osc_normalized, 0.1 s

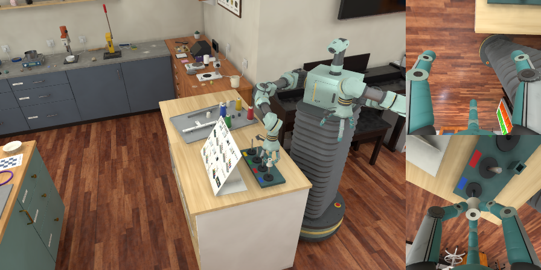R 594 -47 159, 0 0 -100, -87 50 0, 24, tips 0 -20 146, 17 10 146, -18 10 146. L 404 207 377, 0 0 -100, 0 -100 0, 142, tips 0 82 147, 71 -41 147, -71 -41 147. Base. Camera 1721 605 1232, -57 -59 -57, -70 72 -5

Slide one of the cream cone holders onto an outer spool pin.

[-0.001, 0.003, -0.095, 0.000, 0.000, 0.000, 0.86, 0.000, 0.000, 0.000, 0.000, 0.000, 0.000, 0.000, 0.000, 0.000, 0.000, 0.000, 0.000, 0.000, 0.000, 0.000, -1.00, 0.000, 0.000, 0.000, 0.000, 0.000, 0.000, 0.000, 0.000, 0.000, 0.000, 0.000, 0.000]
